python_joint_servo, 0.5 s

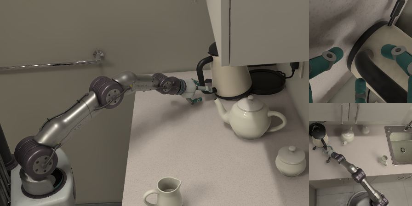R joints -21 62 52 8 0, 703 251 47, 79 31 -53, 50 19 85, 53, tips 0 -30 123, 30 17 125, -30 17 125. Torso joints 577. Camera 206 -1058 913, 19 82 -54, 96 -28 -9
arm.servo_j([-0.370, 1.080, 0.908, 0.141, 0.005])
arm.gripper.move(0.053)
arm.move_thumb(0.000, -0.030, 0.123)
arm.move_index(0.030, 0.017, 0.125)
arm.move_middle(-0.030, 0.017, 0.125)
torso.move(0.577)

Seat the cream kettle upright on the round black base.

arm.gripper.move(0.017)
arm.move_index(0.009, 0.005, 0.123)
arm.move_middle(-0.010, 0.005, 0.123)
